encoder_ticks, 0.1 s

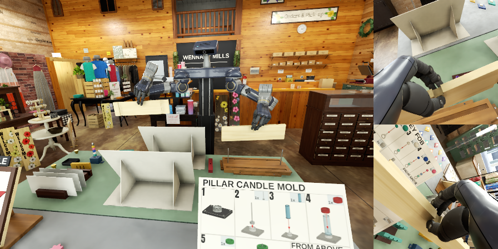R joints 73 89 -56 99 64 -94 10, 484 -421 1264, 0 -34 -94, 100 0 0, 12, tips 15 32 124, 24 59 126, 6 59 125, -10 43 56, -22 42 51. L joints 53 68 -64 88 65 -72 31, 590 229 1133, 0 -35 -94, -100 0 0, 12, tips 15 -32 124, 24 -59 125, 6 -58 125, -10 -43 56, -22 -42 50. Torso joints 696. Base. Camera 1514 -76 1446, -95 -7 -30, -6 100 -3
2875,3066,1405,3176,2774,978,2165,12,15,32,124,24,59,126,6,59,125,-10,43,56,-22,42,51,2653,2823,1323,3046,2789,1234,2402,12,15,-32,124,24,-59,125,6,-58,125,-10,-43,56,-22,-42,50,696,0,0,2048

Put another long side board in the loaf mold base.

2876,3067,1407,3175,2775,977,2165,0,15,42,121,24,54,124,6,55,124,-11,42,56,-21,41,52,2653,2824,1324,3048,2790,1233,2403,0,15,-42,122,23,-55,123,6,-52,122,-10,-43,56,-21,-42,51,696,-4,44,2034
